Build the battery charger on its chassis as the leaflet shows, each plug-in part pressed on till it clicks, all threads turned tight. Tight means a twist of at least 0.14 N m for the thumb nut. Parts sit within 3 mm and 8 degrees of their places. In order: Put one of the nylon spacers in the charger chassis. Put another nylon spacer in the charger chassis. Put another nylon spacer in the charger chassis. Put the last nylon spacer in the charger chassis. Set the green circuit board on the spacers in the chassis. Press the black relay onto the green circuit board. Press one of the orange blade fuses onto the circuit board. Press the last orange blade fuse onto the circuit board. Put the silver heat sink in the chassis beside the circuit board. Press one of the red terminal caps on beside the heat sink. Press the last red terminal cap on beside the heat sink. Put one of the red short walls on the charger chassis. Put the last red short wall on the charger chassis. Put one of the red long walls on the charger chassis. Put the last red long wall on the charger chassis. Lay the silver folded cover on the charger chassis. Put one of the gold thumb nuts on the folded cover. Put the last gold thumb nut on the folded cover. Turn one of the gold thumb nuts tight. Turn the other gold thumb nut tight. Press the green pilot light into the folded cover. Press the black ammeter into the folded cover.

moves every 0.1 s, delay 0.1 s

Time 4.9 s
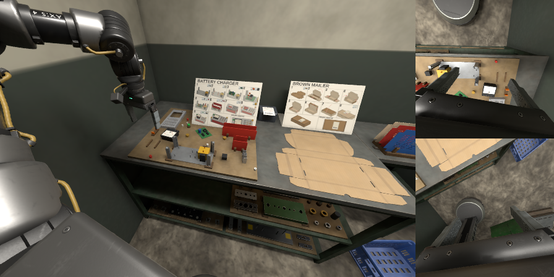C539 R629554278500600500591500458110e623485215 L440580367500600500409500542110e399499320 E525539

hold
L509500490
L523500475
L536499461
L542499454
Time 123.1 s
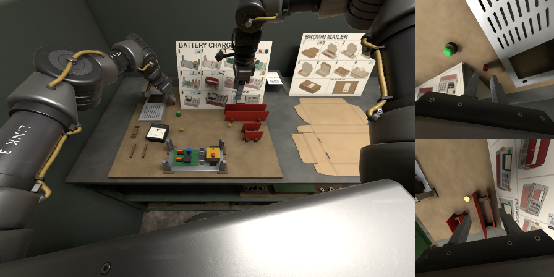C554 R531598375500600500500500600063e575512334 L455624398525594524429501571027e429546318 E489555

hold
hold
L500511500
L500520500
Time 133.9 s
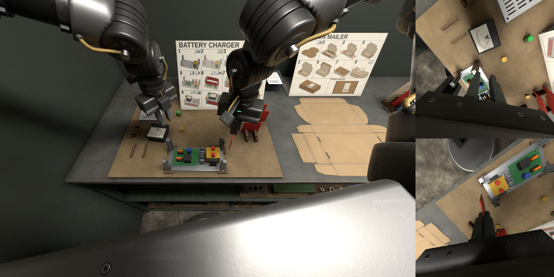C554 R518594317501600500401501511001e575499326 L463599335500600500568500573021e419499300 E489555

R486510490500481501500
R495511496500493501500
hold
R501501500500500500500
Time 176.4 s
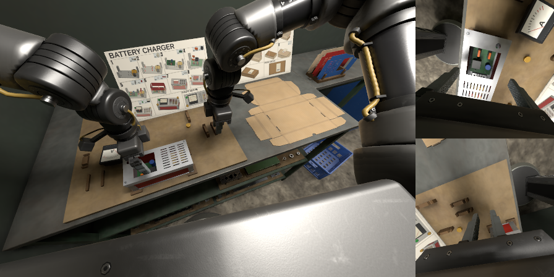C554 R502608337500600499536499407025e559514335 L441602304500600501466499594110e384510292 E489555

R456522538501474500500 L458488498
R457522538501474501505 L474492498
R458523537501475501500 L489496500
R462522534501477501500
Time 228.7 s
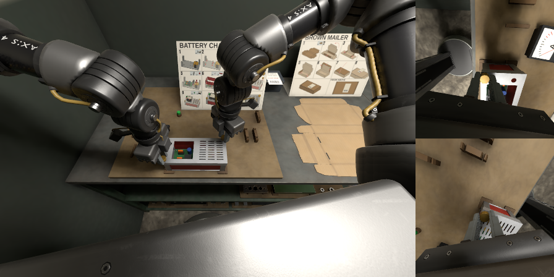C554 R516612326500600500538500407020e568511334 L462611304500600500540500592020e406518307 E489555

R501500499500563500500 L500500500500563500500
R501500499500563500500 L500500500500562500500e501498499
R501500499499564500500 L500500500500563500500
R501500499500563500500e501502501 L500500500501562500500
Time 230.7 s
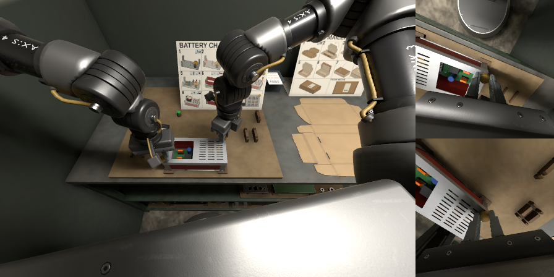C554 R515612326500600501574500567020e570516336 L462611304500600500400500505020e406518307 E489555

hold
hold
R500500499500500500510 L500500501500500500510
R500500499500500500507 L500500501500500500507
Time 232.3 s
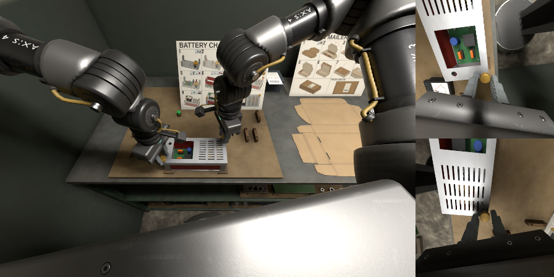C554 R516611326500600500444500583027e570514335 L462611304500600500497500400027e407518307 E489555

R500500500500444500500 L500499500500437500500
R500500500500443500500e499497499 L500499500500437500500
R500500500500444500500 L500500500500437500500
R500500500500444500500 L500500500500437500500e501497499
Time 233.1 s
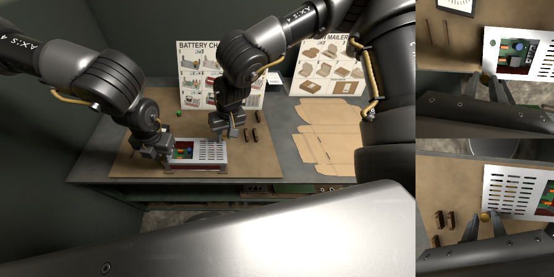C554 R516612326500600500413500452027e569512334 L462611304500600500600500505027e406518307 E489555

R500500499500444500500 L500500499500438501500
R500500500500444500500e499497498 L500500500500438500500e501498499
R501500500500444500500 L500499500500437500500
R500500500500443500500 L500499500500437500500
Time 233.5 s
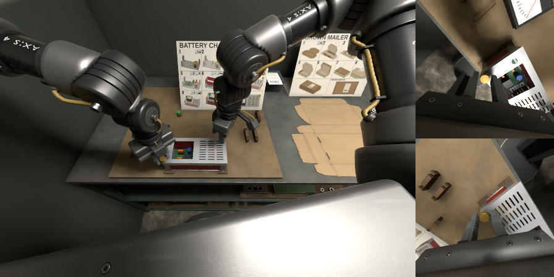C554 R516611326500600500482500402027e568511334 L462611304500600500551500586027e406517307 E489555

R500500500500444500500e500497499 L500500500500438500500
R500500500500444500500 L500500500500438500500
R500499500500447500495 L500500500500441500495e501498500
R500499500500465500500 L500500499500461500500
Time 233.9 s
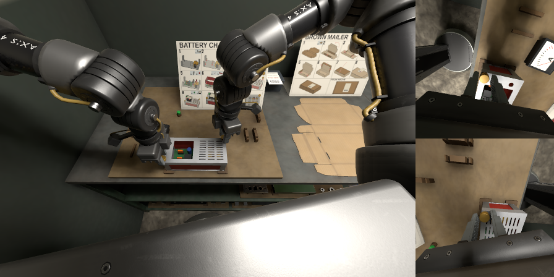C554 R516611326500600500548500412027e568510334 L462611304500600500479500598027e406518307 E489555

R500500500500486500495
R500501500500498500495 L500500500500497500495
hold
R500500499500500500495 L500500501500500500495
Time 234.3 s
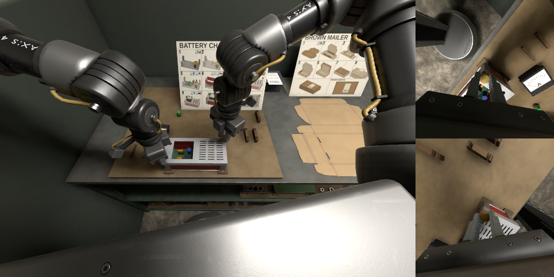C554 R516612326500600500565500424020e568510334 L462611304500600500456500590020e406518307 E489555

R500500499500500500504
L500500501500501500495
R500500499500504500500 L500500501500504500500
R500500499500523500500 L500500501500524500500
R500500499500543500500e501501500 L500500501500546500500
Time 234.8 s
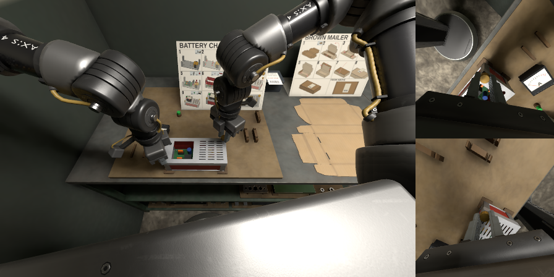C554 R516612326500600500556500417020e568511334 L462611304500600500467500594020e406518307 E489555

R500500499500555500500 L500500500500559500500
R500500499500558500500 L500500500500562500500
R500500499500559501500e502502501 L500500500500563500500e501498500
R500500499500559501500 L500500500500562500500
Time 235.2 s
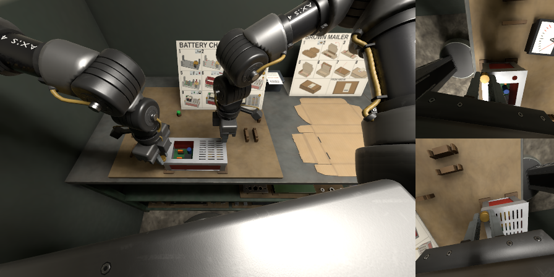C554 R516611326500600500481500402020e568511334 L462611304500600500548500588020e406518307 E489555

R500500499500558500500 L500500500500562500500
R500500499500557500500e500502501 L500500500500561500500
R500500500500558500500 L500500500500562500500
R500500500500558500500 L500500500500562500500e500499500
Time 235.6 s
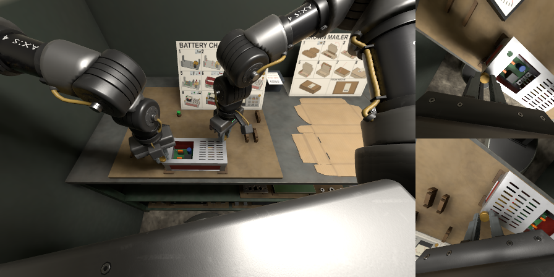C554 R516611326500600500416500446020e569512334 L462611304500600500598500520020e407518307 E489555

R500500500500558500500 L500500500500562500500
R501500500500559500500e501501500 L500500500500563500500
R501500500500557500500 L499500500500561500500e499498499
R501500500500558500500 L499500500500562500500
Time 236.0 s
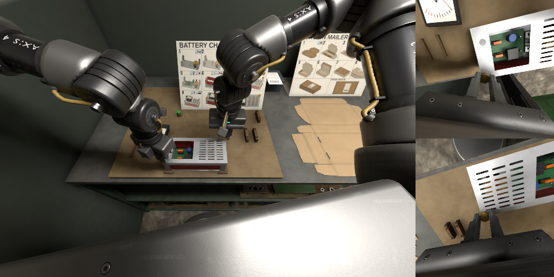C554 R516611326500600500405500532020e569513335 L462611304500600500572500431020e407518307 E489555

R501500500500558500500 L499500500500562500500
R501500500500558500500e502502501 L499500500500562500500
R501500500500558500500 L499500500500561500500
R501500500500558500500 L499500500500561500500e500498499
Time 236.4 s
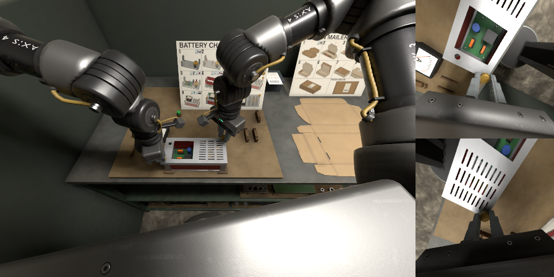C554 R515611326500600500450500586020e569514335 L462611304500600500505500400020e406518307 E489555

R501500499500558500500 L499500500500561500500
R501500499500558500500e501501500 L499500500500562501500
R501500499500558500500 L499500501500563501500
R501500499500555500500 L499500501500559500500
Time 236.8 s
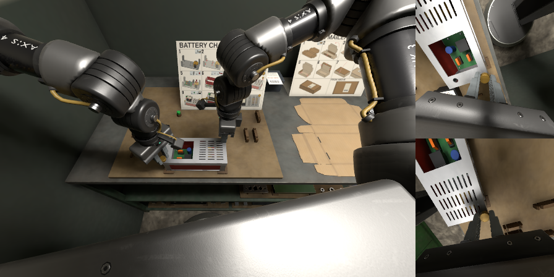C554 R516611326500600500536500593020e570515336 L462611304500600500421500439021e407518307 E489555

R500500499500536500500 L500500500500538500500
R500500500499516500500 Le501497500
L500500499
L500500499500501500500
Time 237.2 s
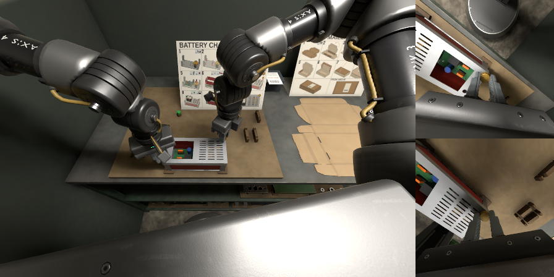C554 R516612326500600500556500583021e570516336 L462611304500600500409500459021e407517307 E489555

hold
hold
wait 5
R500500500500508500500 L500500499499507500500
R500500500500515500500 L500500499499514500500
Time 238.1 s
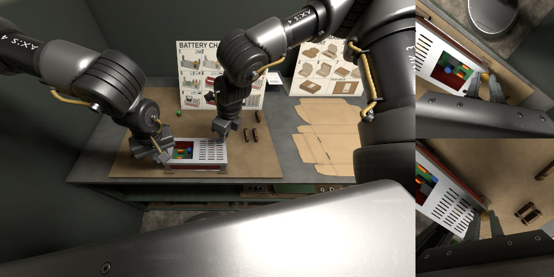C554 R516611326500600500558500581021e570516336 L462611304500600500407500462020e407517307 E489555

R500500500500519500500e499498499 L500500500500518500500
R500500500500518500500 L500500500500518500500
R500500500500512500500 L500500500500512500500
hold
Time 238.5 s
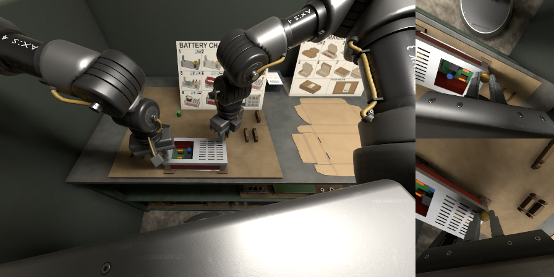C554 R516611326500600500575500566020e570516336 L462611304500600500402500483021e407518307 E489555

hold
hold
hold
hold
R500501499
L500501500
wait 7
R501501499500500500510 L500501500500500500510
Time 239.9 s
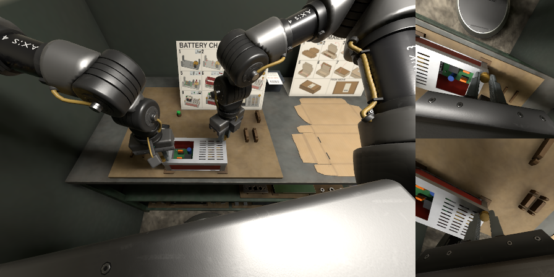C554 R516611326500600500576500565020e570516336 L462611304500600500401500483021e406518307 E489555

R501501499500500500509 L500501500500500500509
hold
hold
R501492500500499500500 L500494503500498500500
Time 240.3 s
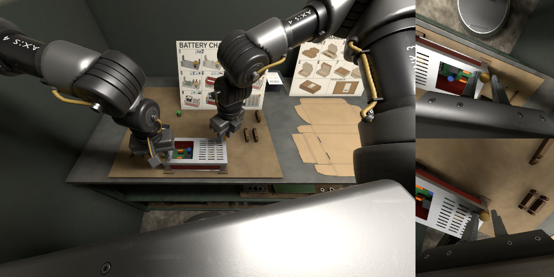C554 R516612326500600500576500565029e570516336 L462612304500600500401500483030e406518307 E489555

R504475499500497500500 L500481511500494500500
R514466499500490500500 L501476525500487500500
R532472498500479500500 L502484540500478500500
R546483498500470500500 L503496550500472500500e509495501
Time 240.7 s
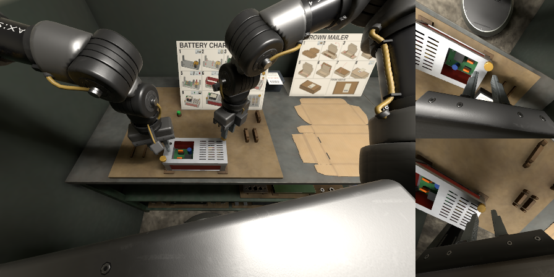C554 R522601326500600500565500576029e579509332 L463605314500600500406500467030e406514306 E489555

R551491500500467500500 L503501557500469500500e517494503
R544495499500471500500 L503500558501469500500e521499506
R531497498500480499500 L502500558501469500500
R516498498500488499500 L500500557501469500500
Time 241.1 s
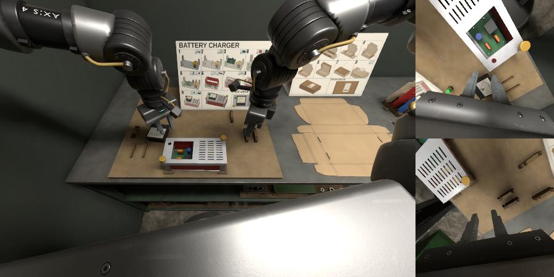C554 R539599325499600500532500595029e597509326 L463605336500600499428499430030e412514308 E489555

R505499500 L500500557501469500500
L501501557501469500500
L503501557501469500500e544511511
L503504555501470501503e552515510
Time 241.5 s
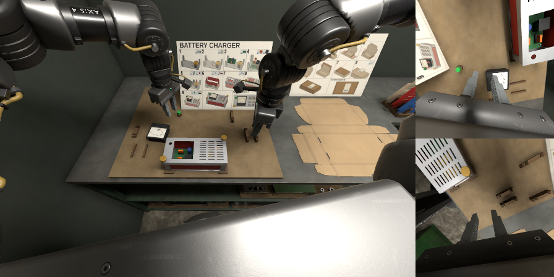C554 R541598325500600500527500596029e599509325 L464605362500600499469499405030e426519312 E489555

L502511554501470501500e560526510
L502522545501475500500e555538509
L502534530501485500500e539542507
L501538515501493500500e520538505
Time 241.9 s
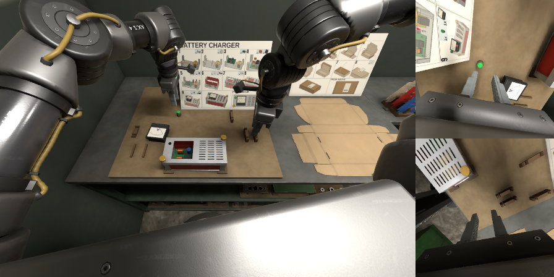C554 R541598325500600500528500596029e598509325 L465615377500600499498499400033e447532315 E489555

L500531505
L500518501
R500499499 L500507500
hold
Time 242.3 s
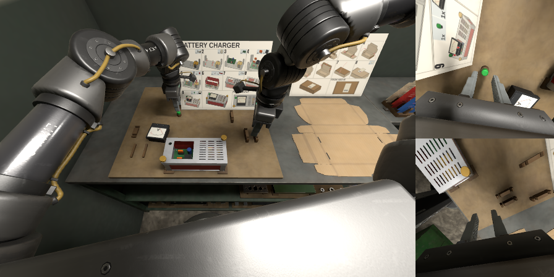C554 R541598325500600500528500596029e599509325 L465621378500600500499500400033e449540317 E489555

hold
hold
L499511499
L498520499
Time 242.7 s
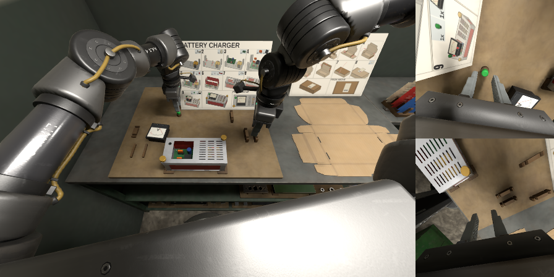C554 R541598325500600500528500596029e599509325 L465624378500600500499500400033e448540317 E489555

L498523499
L498516500
L500508500
L500503500
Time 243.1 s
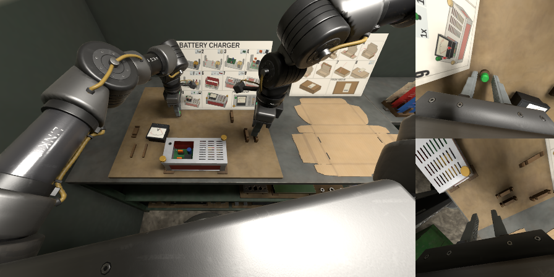C554 R541598325500600500528500596029e599509325 L464629378500600500499500400033e448545317 E489555

hold
hold
L500500500500500500468
hold
hold
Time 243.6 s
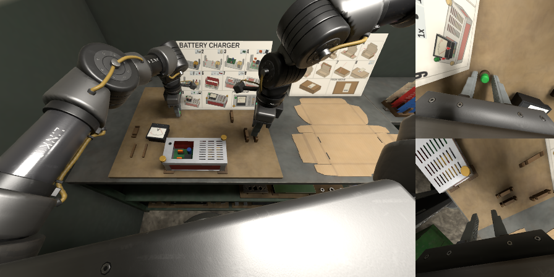C554 R541598325500600500528500596029e599509325 L464630378500600500499500400021e448545317 E489555

hold
hold
hold
L500496500
L500481500
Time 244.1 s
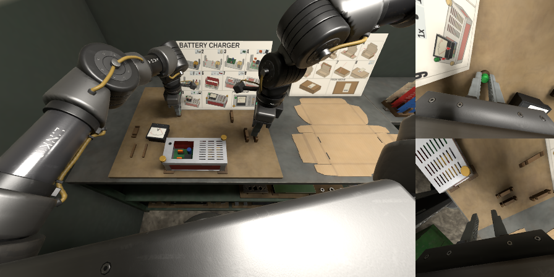C554 R541598325500600500528500596029e599509325 L464630378500600500499500400016e448545317 E489555

L500462499
L500449497
L500446492
L499457477
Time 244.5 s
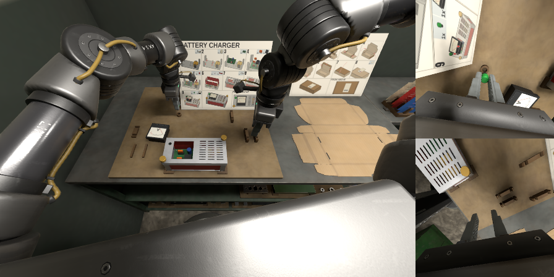C554 R541598325500600500528500596029e599509325 L464612377500600500499500400016e446531316 E489555

L500469462
L500482451500500500500
L500492445e451476489
L500499442e457483489
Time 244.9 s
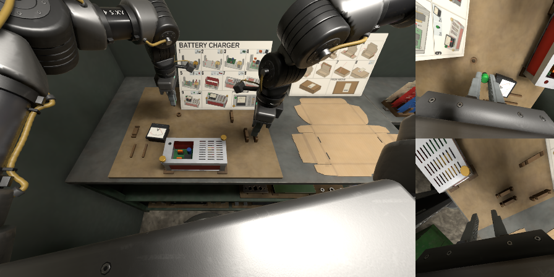C554 R541598325500600500528500596029e599509325 L465603359500600501499501400016e427518312 E489555

L502501441
L502501441
L501501443
L500502445
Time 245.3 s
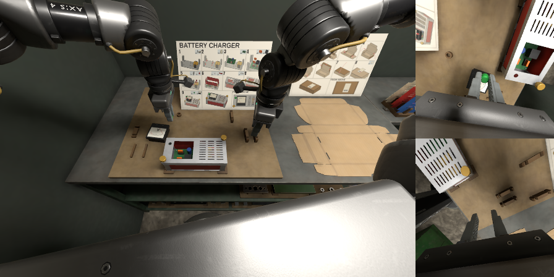C554 R541598325500600500528500596029e599509325 L465603339500600501499501400016e413515308 E489555

L500504450
L501508467
L501512485
L501510496
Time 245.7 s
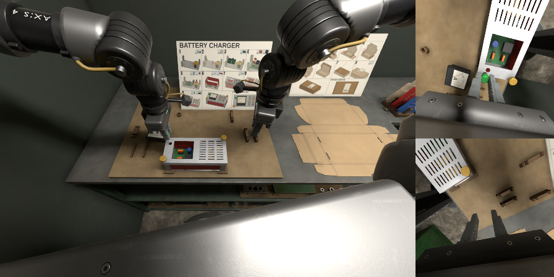C554 R541598325500600500528500596029e599509326 L465605323500600501499501400016e409516308 E489555

hold
hold
hold
hold
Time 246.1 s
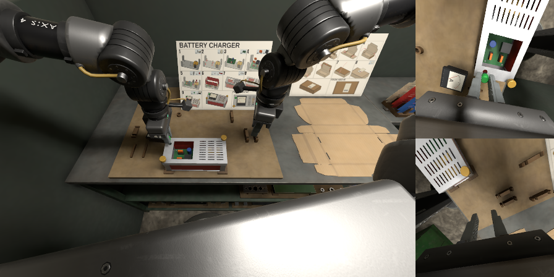C554 R541598325500600500528500596029e599509325 L465607322500600500499500400016e409516308 E489555

hold
hold
hold
hold
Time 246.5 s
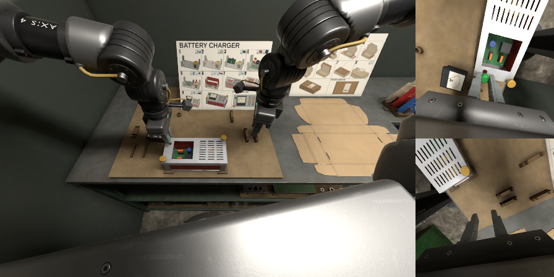C554 R541598325500600500528500596029e599509325 L465607322500600500499500400016e409516307 E489555

L500504500
L501509500
L501511500
L501509500
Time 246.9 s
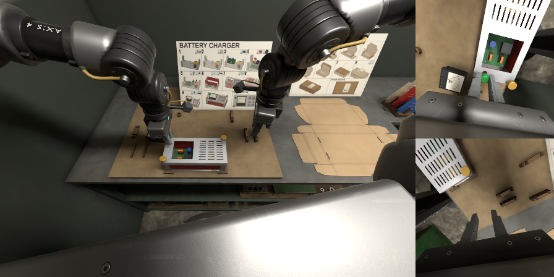C554 R541598325500600500528500596029e599509325 L465610322500600500499500400016e410519308 E489555

L500508500
L500510500
L500513500
L500511501
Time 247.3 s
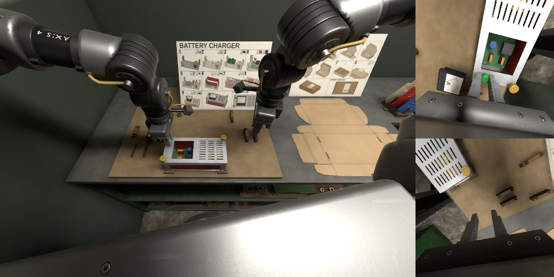C554 R541598325500600500528500596029e599509325 L465613322500600500499500400016e410521310 E489555

L500507500
L500508500
L500509500
hold
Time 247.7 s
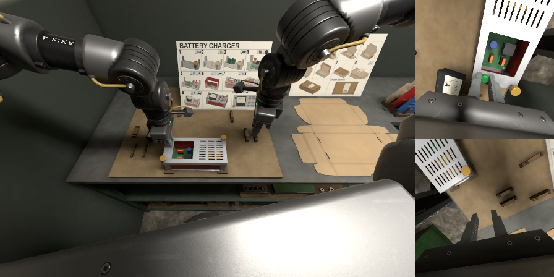C554 R541598325500600500528500596029e599509326 L465614322500600501499501400016e410522310 E489555

hold
L500504500
L500499500
L500498500
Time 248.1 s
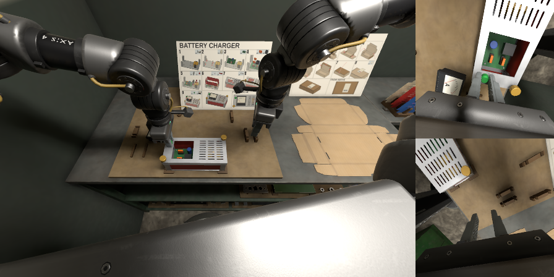C554 R541598325500600500528500596029e599509325 L465613322500600500499500400016e410522310 E489555

hold
hold
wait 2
L500498500500500500510
L500498500500500500509
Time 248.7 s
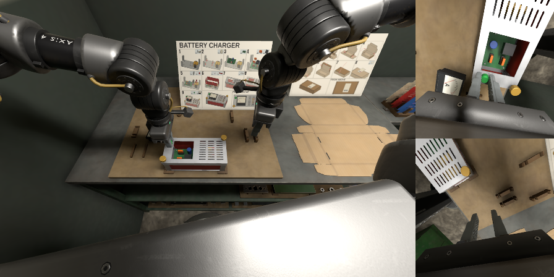C554 R541598325500600500528500596029e599509325 L465613322500600500499500400016e410522310 E489555

hold
hold
hold
hold
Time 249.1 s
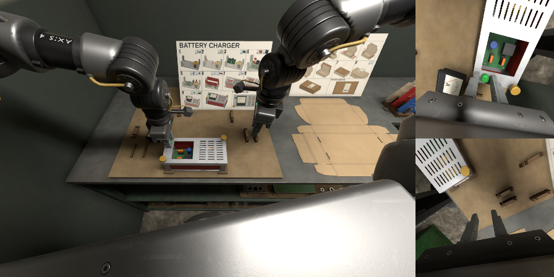C554 R541598325500600500528500596029e599509325 L465613322500600500499500400025e410521310 E489555

L494497502500501500540e498495497
L482492506500502500540e487491492
L472490516500504500540
L468494529500505500540
